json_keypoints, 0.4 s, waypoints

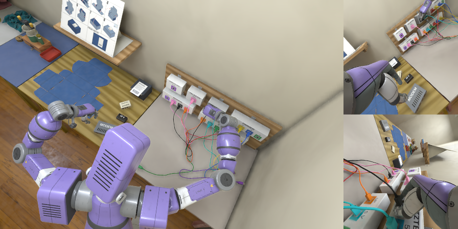R 645 -438 232, 61 -22 -76, 36 93 1, 11, tips 15 29 124, 15 66 125, 7 42 72, -10 40 66. L 459 220 264, 0 -1 -100, -82 57 0, 15, tips 15 -25 124, 15 -68 125, 6 -43 75, -10 -40 67. Base. Camera -22 -173 1251, 51 -3 -86, 11 -99 10
{"right": {"points": [571.9, -410.8, 323.0, 639.3, -451.9, 231.4, 650.4, -423.1, 231.8], "thumb": [15.0, 28.6, 124.0], "index": [14.8, 66.4, 125.5], "middle": [6.8, 42.4, 71.9], "ring": [-10.1, 40.0, 65.5]}, "left": {"points": [459.0, 220.5, 383.8, 444.6, 229.8, 263.7, 473.6, 209.5, 263.9], "thumb": [15.0, -25.3, 124.4], "index": [15.1, -68.0, 125.3], "middle": [6.2, -43.3, 74.5], "ring": [-10.0, -40.1, 66.5]}, "base": [0.0, 0.0, 0.000]}

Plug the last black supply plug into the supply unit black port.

{"right": {"points": [534.9, -378.4, 300.9, 612.8, -433.8, 226.6, 626.6, -405.4, 226.7], "thumb": [14.5, 28.2, 124.0], "index": [14.6, 66.3, 125.6], "middle": [5.8, 43.3, 73.6], "ring": [-10.1, 40.0, 65.7]}, "left": {"points": [458.6, 220.5, 383.8, 444.1, 229.9, 263.8, 473.4, 209.4, 263.9], "thumb": [15.2, -24.6, 124.7], "index": [15.6, -68.3, 125.8], "middle": [6.1, -43.1, 74.5], "ring": [-10.0, -40.0, 66.6]}}
